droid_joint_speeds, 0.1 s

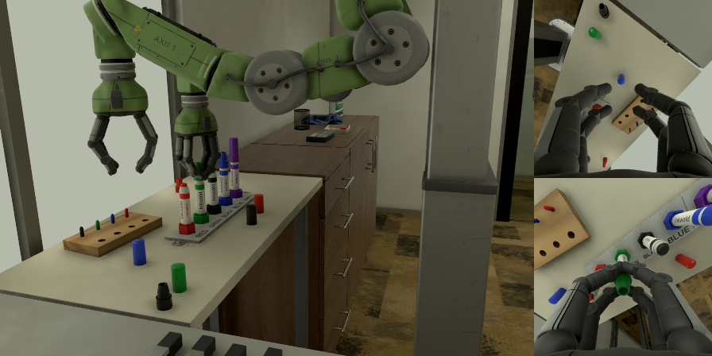R joints -25 -28 86 48 130 134 -80, 431 -32 126, 0 0 -100, -57 -82 0, 0, tips 19 -4 146, 18 4 146, -18 4 146, -18 -3 145. L joints 3 -33 95 55 70 -160 -83, 444 219 204, 0 0 -100, 87 50 0, 31, tips 19 23 147, 18 -24 146, -18 -24 146, -18 24 147. Torso joints 770. Base. Camera -81 947 398, 32 -91 -25, -94 -33 -2

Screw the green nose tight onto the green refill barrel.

[-0.01, 0.16, -0.36, 0.36, -0.21, 0.29, 1.91, 1.00, 0.000, 0.000, 0.000, 0.000, 0.000, 0.000, 0.000, 0.000, 0.000, 0.000, 0.000, 0.000, 0.00, 0.00, 0.00, 0.00, 0.00, 0.00, 0.00, 0.75, 0.000, 0.000, 0.000, 0.000, 0.000, 0.000, 0.000, 0.000, 0.000, 0.000, 0.000, 0.000, 0.000, 0.000, 0.000, 0.00]
